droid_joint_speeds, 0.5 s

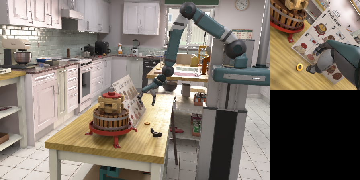R joints 87 48 123 -28 0, 103 -479 138, 0 1 -100, 6 -100 -1, 55, tips 15 12 124, 22 82 125, 4 82 125. Torso joints 811. Base. Camera 1544 -230 531, -95 -22 -21, -23 97 4

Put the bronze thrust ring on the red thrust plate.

[0.01, 0.31, -0.14, -0.17, 0.00, 0.42, 0.000, 0.000, 0.000, 0.000, 0.000, 0.000, 0.000, 0.000, 0.000, 0.000, 0.000, 0.000, 0.000]
